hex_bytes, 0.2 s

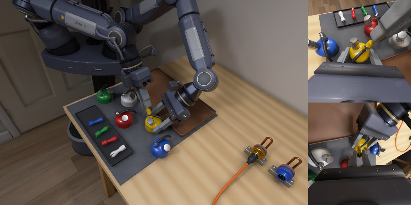R 9 462 462, 37 87 -34, 52 -49 -70, 14. L 41 525 434, -68 70 -22, -30 0 95, 59. Camera 545, 6 70 71, 100 -8 0

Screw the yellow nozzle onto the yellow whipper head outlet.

7FC7FD8047F97FCD2BFF28008008008008008008DB
